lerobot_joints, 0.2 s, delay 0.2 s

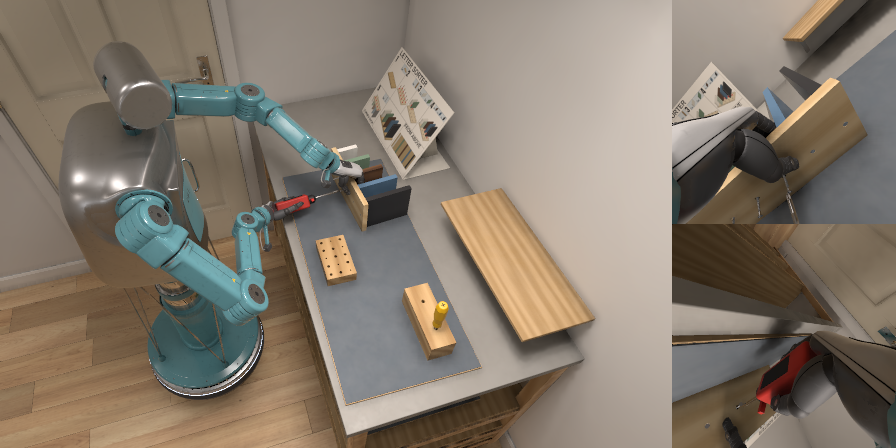R joints 44 27 -90 112 -28 -46 -38, 444 35 69, 99 15 -4, -15 85 -50, 35, tips 6 21 123, 22 70 125, 5 74 126. L joints 82 9 -92 69 39 -69 78, 625 29 95, 5 1 -100, -99 -11 -5, 9, tips 17 -36 124, 24 -60 125, 5 -60 125. Torso joints 326. Base. Camera 302 -980 1219, 16 61 -78, 97 -26 0
{"right_j1.pos": 44.2, "right_j2.pos": 26.6, "right_j3.pos": -89.5, "right_j4.pos": 111.8, "right_j5.pos": -28.3, "right_j6.pos": -46.4, "right_j7.pos": -37.6, "right_grip.pos": 37, "right_thumb_x.pos": 6.2, "right_thumb_y.pos": 21.1, "right_thumb_z.pos": 123.1, "right_index_x.pos": 22.2, "right_index_y.pos": 69.6, "right_index_z.pos": 125.5, "right_middle_x.pos": 4.7, "right_middle_y.pos": 73.5, "right_middle_z.pos": 126.3, "left_j1.pos": 82.3, "left_j2.pos": 8.7, "left_j3.pos": -91.8, "left_j4.pos": 69.0, "left_j5.pos": 38.7, "left_j6.pos": -69.4, "left_j7.pos": 77.8, "left_grip.pos": 10, "left_thumb_x.pos": 16.9, "left_thumb_y.pos": -35.9, "left_thumb_z.pos": 123.6, "left_index_x.pos": 23.5, "left_index_y.pos": -60.0, "left_index_z.pos": 125.5, "left_middle_x.pos": 4.5, "left_middle_y.pos": -60.4, "left_middle_z.pos": 125.5, "t1.pos": 325.8, "forward.pos": 0.0, "left.pos": 0.0, "turn_left.pos": 0.0}

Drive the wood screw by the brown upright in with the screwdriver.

{"right_j1.pos": 45.1, "right_j2.pos": 26.2, "right_j3.pos": -89.2, "right_j4.pos": 111.0, "right_j5.pos": -27.2, "right_j6.pos": -45.9, "right_j7.pos": -37.8, "right_grip.pos": 22, "right_thumb_x.pos": 8.0, "right_thumb_y.pos": 51.6, "right_thumb_z.pos": 114.1, "right_index_x.pos": 20.7, "right_index_y.pos": 49.6, "right_index_z.pos": 119.4, "right_middle_x.pos": 4.8, "right_middle_y.pos": 59.2, "right_middle_z.pos": 122.0, "left_j1.pos": 81.1, "left_j2.pos": 8.3, "left_j3.pos": -92.3, "left_j4.pos": 68.4, "left_j5.pos": 38.9, "left_j6.pos": -69.6, "left_j7.pos": 78.0, "left_grip.pos": 0, "left_thumb_x.pos": 21.7, "left_thumb_y.pos": -77.4, "left_thumb_z.pos": 99.2, "left_index_x.pos": 19.4, "left_index_y.pos": -29.6, "left_index_z.pos": 109.6, "left_middle_x.pos": 4.9, "left_middle_y.pos": -43.0, "left_middle_z.pos": 116.9, "t1.pos": 325.0, "forward.pos": 0.1, "left.pos": 0.0, "turn_left.pos": 0.0}
